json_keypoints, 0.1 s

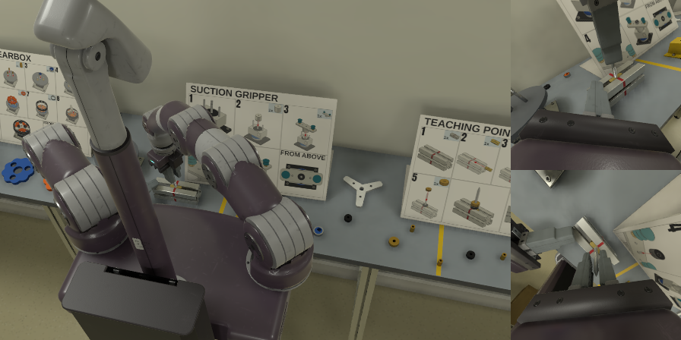R 417 199 99, 0 -1 -100, 87 -49 1, 16. L 398 259 63, 85 -49 -20, -53 -71 -47, 0. Base. Camera -501 -326 1417, 59 18 -79, 24 -97 -5
{"right": {"points": [416.4, 199.9, 219.2, 401.1, 207.9, 99.0, 432.7, 190.2, 99.3]}, "left": {"points": [296.6, 317.6, 87.1, 392.9, 251.6, 57.9, 403.4, 265.8, 67.2]}, "base": [0.0, 0.0, 0.000]}

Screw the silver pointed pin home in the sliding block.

{"right": {"points": [417.7, 201.0, 218.4, 401.0, 205.6, 98.3, 435.6, 194.5, 98.5]}, "left": {"points": [297.7, 316.9, 83.8, 393.5, 251.4, 51.5, 404.2, 265.6, 60.8]}, "base": [0.1, -0.2, 0.000]}
